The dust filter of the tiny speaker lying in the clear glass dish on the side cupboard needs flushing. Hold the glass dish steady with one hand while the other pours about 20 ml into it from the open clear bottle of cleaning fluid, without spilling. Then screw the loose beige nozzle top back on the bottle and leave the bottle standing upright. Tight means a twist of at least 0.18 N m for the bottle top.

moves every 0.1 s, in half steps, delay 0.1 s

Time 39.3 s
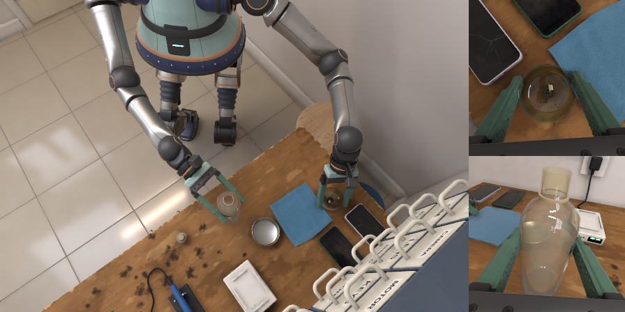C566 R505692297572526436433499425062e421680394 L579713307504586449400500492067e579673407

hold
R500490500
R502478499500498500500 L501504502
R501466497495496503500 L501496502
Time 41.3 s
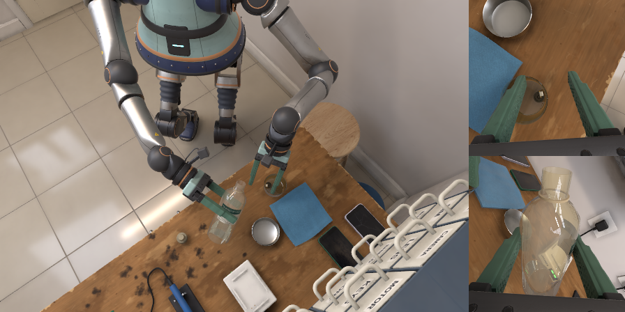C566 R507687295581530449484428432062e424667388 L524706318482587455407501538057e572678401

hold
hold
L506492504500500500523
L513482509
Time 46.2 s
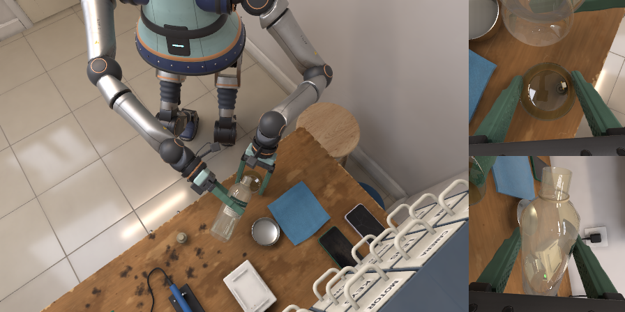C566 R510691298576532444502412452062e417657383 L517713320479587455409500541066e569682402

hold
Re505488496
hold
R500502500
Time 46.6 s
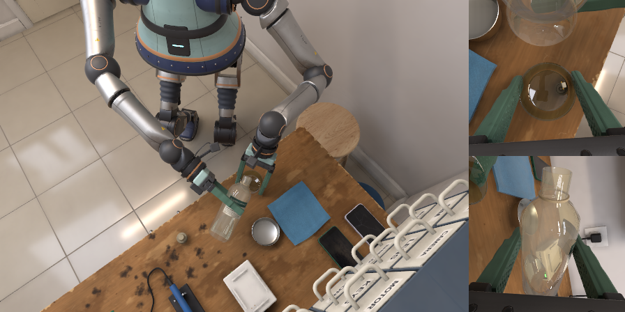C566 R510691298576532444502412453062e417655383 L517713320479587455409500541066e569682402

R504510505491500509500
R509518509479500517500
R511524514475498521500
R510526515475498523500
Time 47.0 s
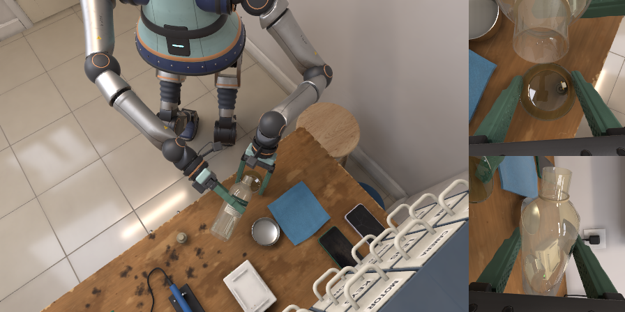C566 R511694300574533441510408462062e418653383 L517713320479587455409500541066e569682402

R504518509475498523500e515480499
R502508504475500523500e516478501
R497504499477500522500e521472501
R499500498475500521500
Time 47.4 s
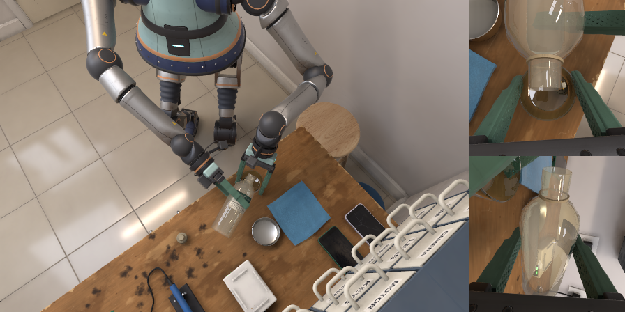C566 R512697302568533435526406479062e422647383 L517713320480587455409500541066e569682402

R500500500478500519500
R501500502483500515500e511486504
R500500500487500511500
R500502500489500510500
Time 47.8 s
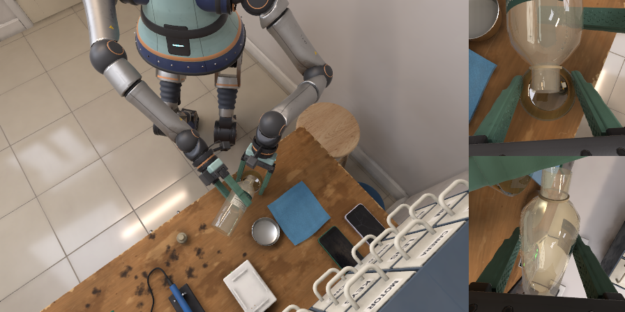C566 R512697302564532430538408493062e425644384 L517713320480587455409500541066e569682402

R501500502488500508500e504496503
R501500502489500505500
R501500502491500504500
R501500502492500506500
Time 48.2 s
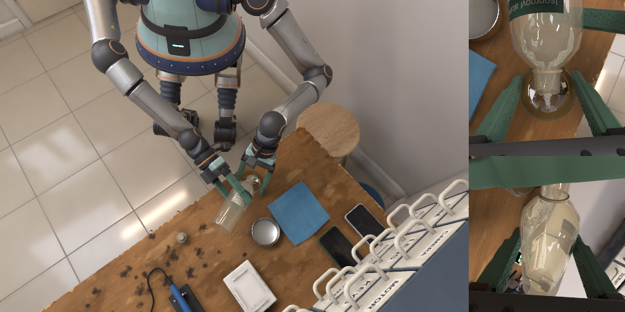C566 R512697302563529428543410501062e426644384 L517713320480587455409500541066e569682402

R501500502494500505500
R503500501495500503500
hold
R500500500
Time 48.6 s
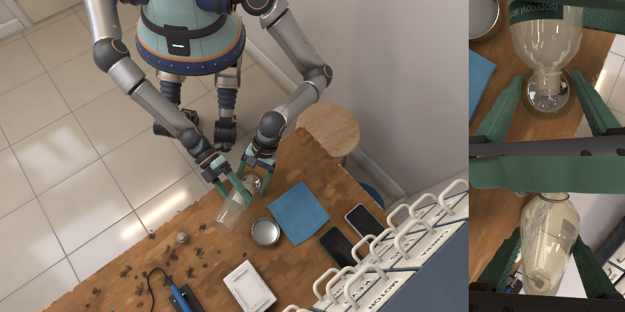C566 R513697303562528426546411505062e427644384 L517713320480587455409500541066e569682402

hold
hold
hold
hold
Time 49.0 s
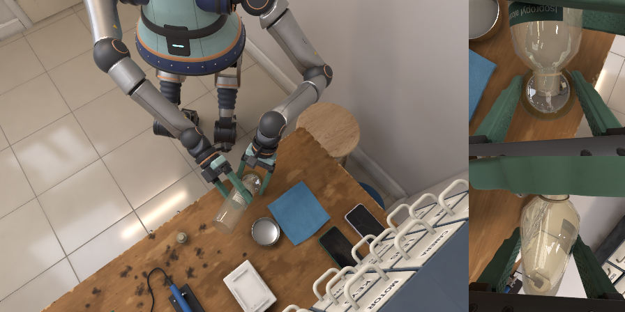C566 R513697303562528426546411505062e427643384 L517713320480587455409500541066e569682402

hold
hold
hold
hold
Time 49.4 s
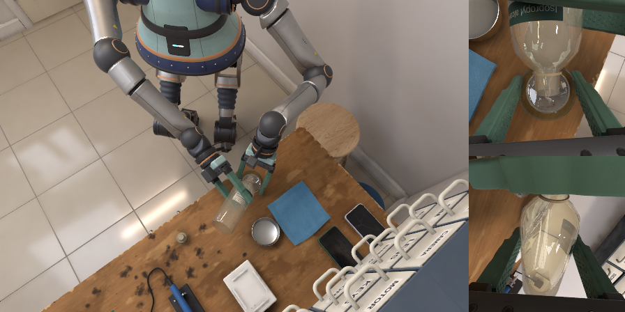C566 R512697303562528426546411505062e427643384 L517713320480587455409500541066e569682402

R499500498507500497500
R498502496517500490500
R498502496524500484500
R498500496528500480500
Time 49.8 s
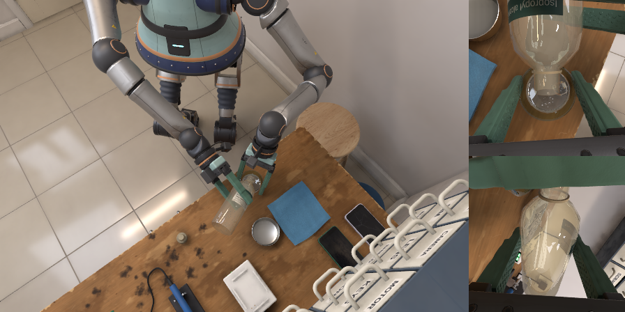C566 R512697302563530429541409497062e425644384 L517713320480587455409500541066e569682402

R500498496529500477500
R502498499528498475500
R502496499527500474500
R498492496528502475500
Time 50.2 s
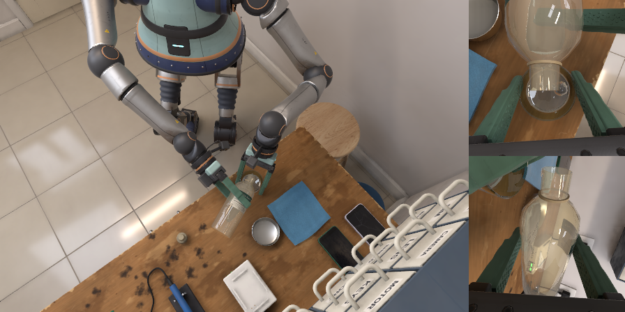C566 R512697302569533436525406477062e420650383 L517713320480587455409500541066e569682402

R496482491528502475500
R492474484528502475500
R491472482528502475500
R491474482528504475500
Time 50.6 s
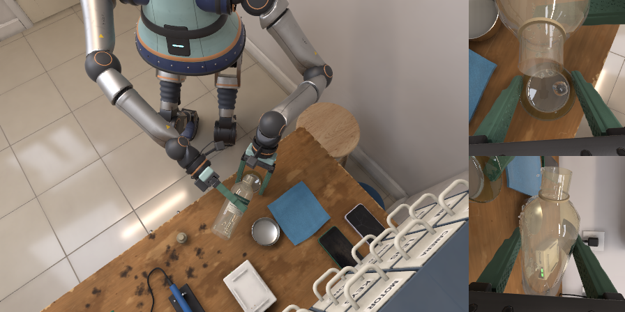C566 R511693299574533442506410457062e418653383 L517713320480587455409500541066e569682402

R493480486522504481500
R497484490515502486500
R500492496508500494500
R499498498504500498500
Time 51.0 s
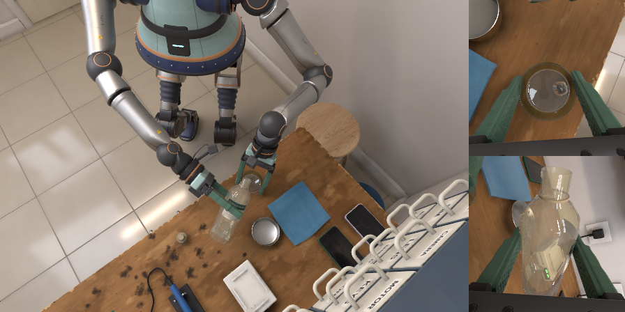C566 R509689296578532445494417444062e419653383 L517713320480587455409500541066e569682402

hold
R500500500
hold
hold
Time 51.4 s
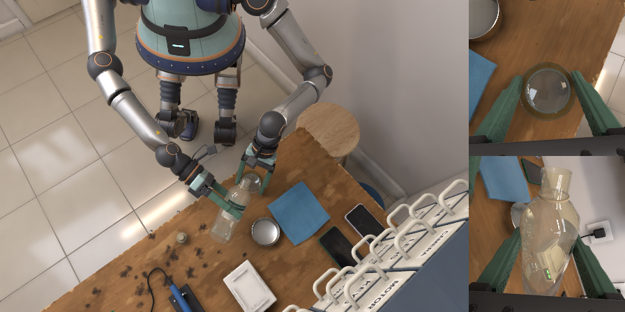C566 R509689297578532446494418443062e419653383 L517713320480587455409500541066e569682402

hold
hold
R498496496506502495500 L500502500500500500514
R497490493513502489500
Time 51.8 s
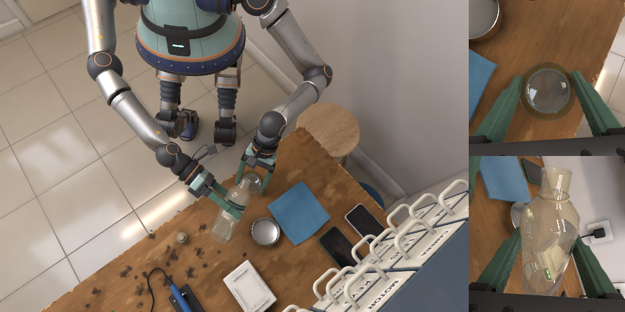C566 R509689296578532446494418443062e419653383 L517713320480587455409500541067e569682402

R494486492519504484500 L500500500
R487486495524506480500
R468490507525510479500
R449494522525512479500 L500498500
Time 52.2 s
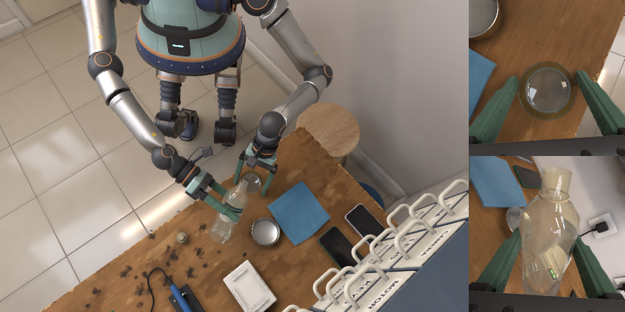C566 R507686295580530448481430431062e415652382 L517713320480587455409500541080e569682402

R433498537525514479500 L503490505
R430500543524514480500 L505478511
R429500545524514480500 L507464519
R428500544525514479500 L508452521
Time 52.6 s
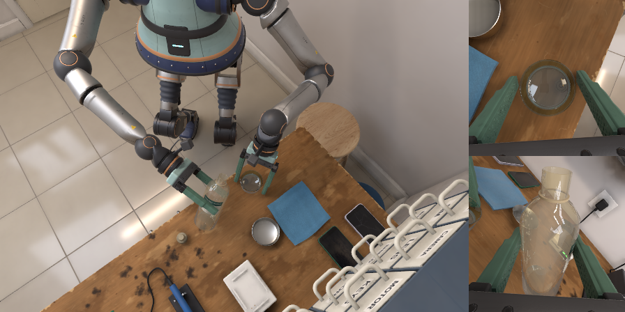C566 R493685303578527444463447423062e391650383 L518710322480587455409500541080e571680403

R430500543525514479500 L491452504498498501500
R430502543525514479500 L467458482496496502496
R428502544525514479500 L444472462496496502500
R428502544525514479500e424518541 L430482451496494502490
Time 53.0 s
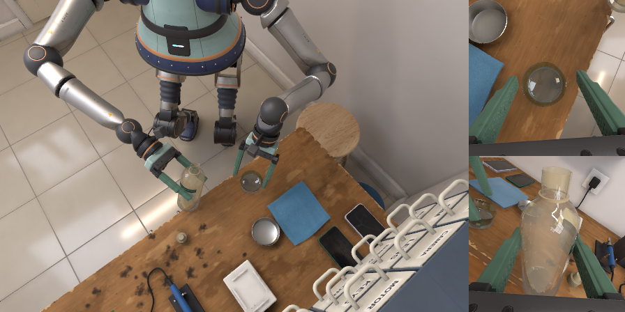C566 R477686312576526440448469420062e373652389 L514700321480586453408500540076e567679396

R430502543525514479500e429520545 L425490445496494502500
R429502541524516480500e431520551 L424496443496494500493
R441500535520512482500e446514544 L424500443494494501500
R458500524514508487500e461508534 L422500444495494503495
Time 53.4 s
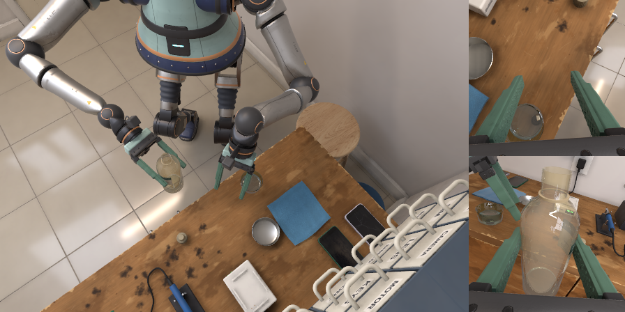C566 R461686322573526436436493424062e358655400 L497699309481585450407500536062e551680384

R479500512508504494500e482504518 L425502445496494502500
L427504446496496500500
L430512447494496501500
L435518452
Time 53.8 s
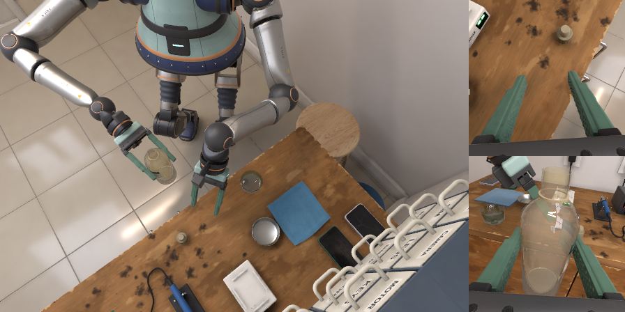C566 R457686324572526436434500425062e356656402 L481699297482583447405500532057e534677376

L448518461496498502500
R500500500 L462514472
L480508485498498501500
hold
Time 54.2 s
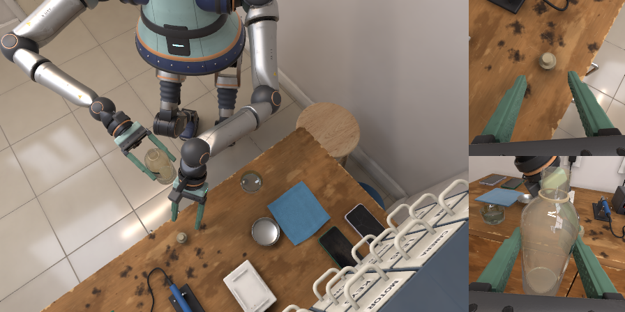C566 R457686324572526436434500425062e356656402 L470703290483582446405500531057e525674374

hold
L502500499
L501502497500500500495
L499508494
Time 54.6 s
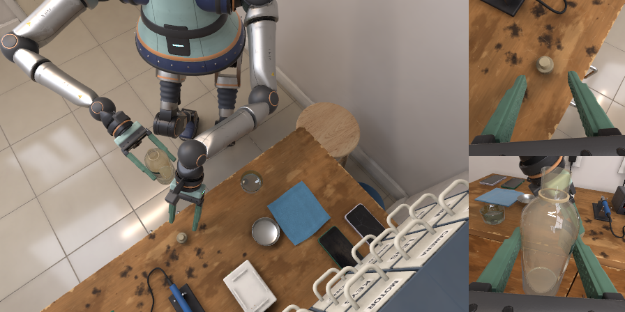C566 R457686324572526436434500425062e356656402 L470703290483582445405500530057e525674374

L498516487500500500489
L499526479
L498532472
L497532475e488490494
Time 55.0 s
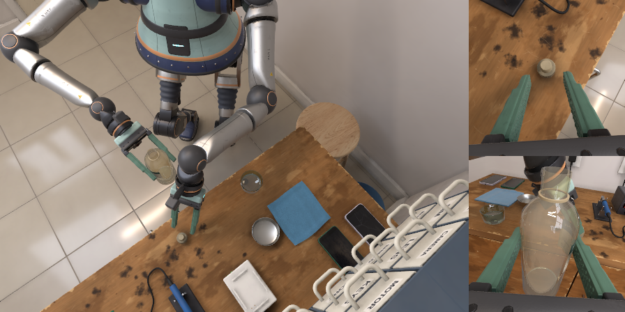C566 R457686324572526436434500425062e356656402 L470707286483582446405500530044e522674373

L494528478e492484493
L497522484
L497516488
hold
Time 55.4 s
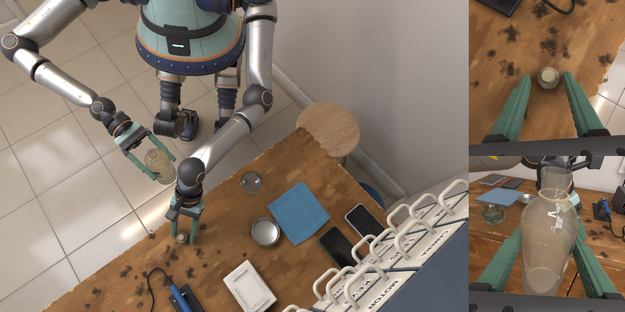C566 R457686324572526436434500425062e356656402 L469713282483582446405500530044e520672372

hold
L500500500500500500476
hold
hold
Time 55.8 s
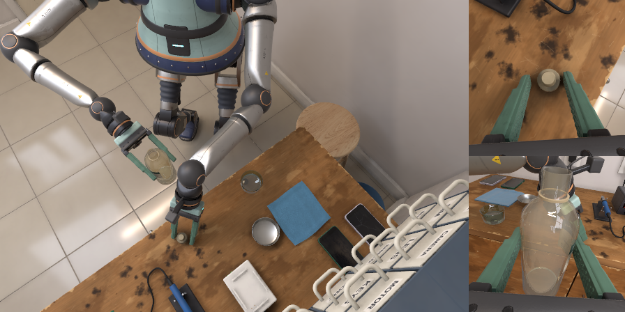C566 R457686324572526436434500425062e356656402 L469713281483582446405500530038e520671372

hold
hold
hold
hold
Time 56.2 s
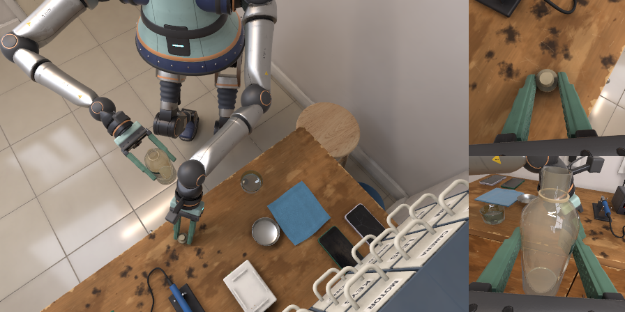C566 R457686324572526436434500425062e356656402 L469713281483582446405500530029e520671372

hold
L501486502500498500500
L504468503500494500500
L508446503500490500500
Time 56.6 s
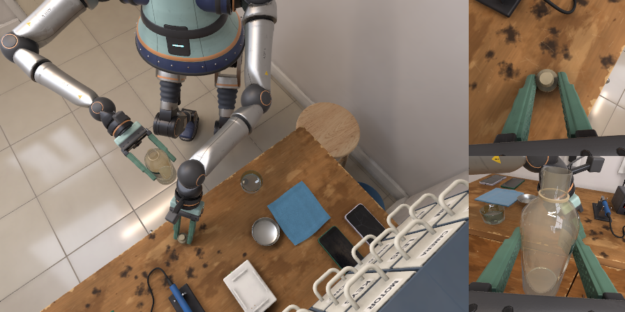C566 R457686324572526436434500425062e356656402 L469711282483582445404500529029e520671372

R501500497 L512430503500484500500
R517500490 L519418507500478500500e513460485
R538502482 L523410511500472500500e513454485
R561504471 L527404514500468500500e504450485
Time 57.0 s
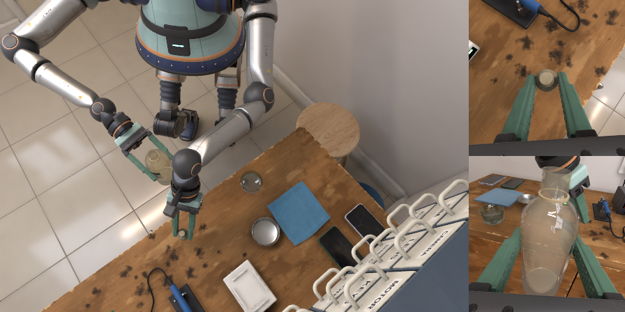C566 R460686322572526436434500425062e359656399 L472695283491582443401500516029e523663369

R575504462 L527406514500466500500e499442485
R583504460 L529408515502466499500e498436487
R587502458 L535410518502466499500e505434491
R584502457 L549428528500466500500e524444495
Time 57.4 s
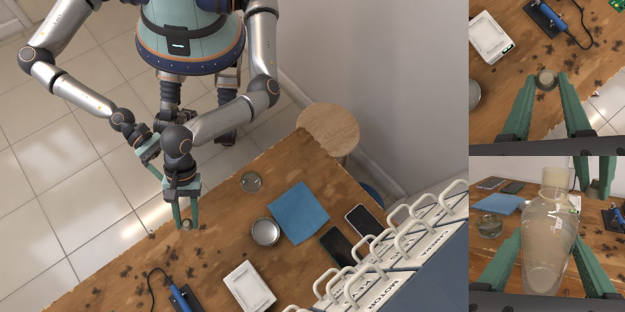C566 R476687314573526436434500425062e376658389 L478675286505582443400499490029e523650366

R582504458 L567446537500468500500e550460503
R572508465 L576462543500472500500e563466505
R558512472 L573472545502478499500e567470510
R539518479 L555488536502488499500e557478513
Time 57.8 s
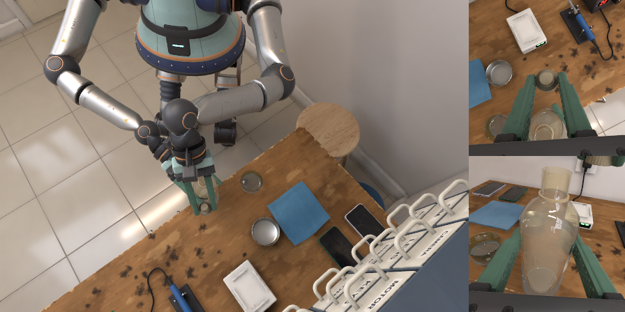C566 R493688306573526436434500425062e394658384 L493664294518581444405499468029e536642368

R527520487 L537500522e540490510
R518518491 L520504510
R513512494
hold
